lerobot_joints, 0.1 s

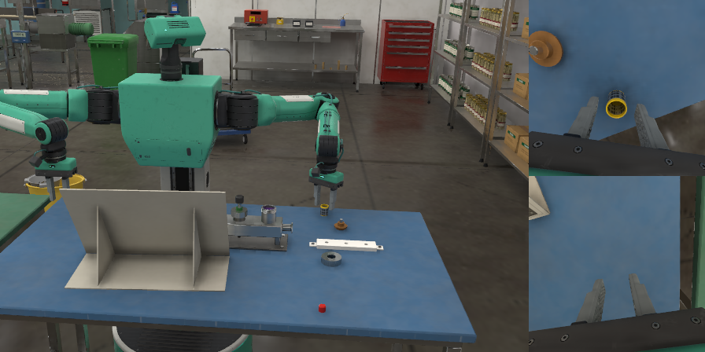R joints 104 65 -104 132 -87 84 -113, 422 -271 971, 0 1 -100, 0 -100 -1, 33. L joints 97 136 -109 137 76 -83 -33, 167 546 881, 1 0 -100, -58 -81 0, 50. Torso joints 613. Base. Camera 1963 462 1634, -94 -7 -34, -8 100 2
{"right_j1.pos": 103.8, "right_j2.pos": 64.6, "right_j3.pos": -104.5, "right_j4.pos": 132.0, "right_j5.pos": -87.0, "right_j6.pos": 84.2, "right_j7.pos": -113.5, "right_grip.pos": 30, "left_j1.pos": 96.8, "left_j2.pos": 136.3, "left_j3.pos": -109.2, "left_j4.pos": 136.8, "left_j5.pos": 76.1, "left_j6.pos": -83.4, "left_j7.pos": -33.5, "left_grip.pos": 45, "t1.pos": 613.4, "forward.pos": 0.0, "left.pos": 0.0, "turn_left.pos": 0.0}

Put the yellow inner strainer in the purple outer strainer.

{"right_j1.pos": 103.8, "right_j2.pos": 64.6, "right_j3.pos": -104.5, "right_j4.pos": 132.0, "right_j5.pos": -87.0, "right_j6.pos": 84.2, "right_j7.pos": -113.5, "right_grip.pos": 30, "left_j1.pos": 96.8, "left_j2.pos": 136.2, "left_j3.pos": -109.2, "left_j4.pos": 136.9, "left_j5.pos": 76.1, "left_j6.pos": -83.4, "left_j7.pos": -33.4, "left_grip.pos": 10, "t1.pos": 613.4, "forward.pos": 0.0, "left.pos": 0.0, "turn_left.pos": 0.0}
